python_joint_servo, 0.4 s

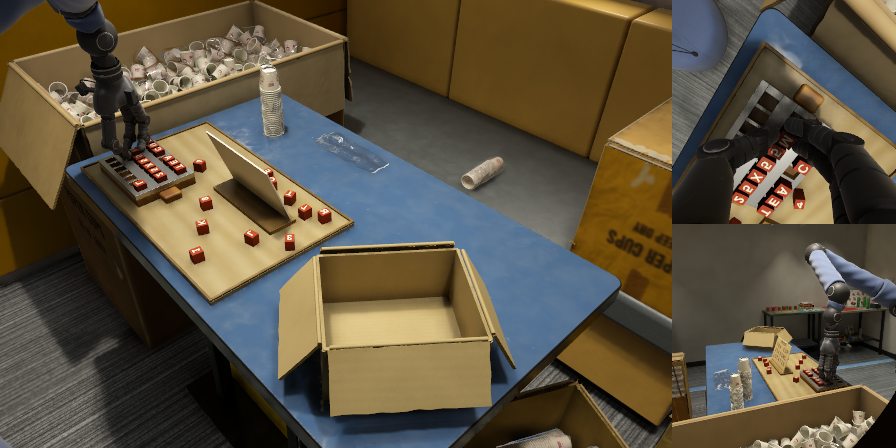R joints -31 126 20 122 -59 15 151, 613 -468 815, 4 0 -100, 99 -13 4, 10, tips 0 -17 176, 15 9 175, -15 21 178. Torso joints 485. Base. Camera -432 -1117 1492, 77 13 -62, 16 -99 0
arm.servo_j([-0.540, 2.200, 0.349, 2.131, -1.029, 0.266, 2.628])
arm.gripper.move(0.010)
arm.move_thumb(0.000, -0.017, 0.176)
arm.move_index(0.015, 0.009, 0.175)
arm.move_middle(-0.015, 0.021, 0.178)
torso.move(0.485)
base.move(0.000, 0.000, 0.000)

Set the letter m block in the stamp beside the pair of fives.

arm.servo_j([-0.541, 2.199, 0.349, 2.128, -1.028, 0.266, 2.626])
arm.move_thumb(0.000, -0.018, 0.176)
arm.move_index(0.015, 0.010, 0.175)
arm.move_middle(-0.015, 0.022, 0.178)
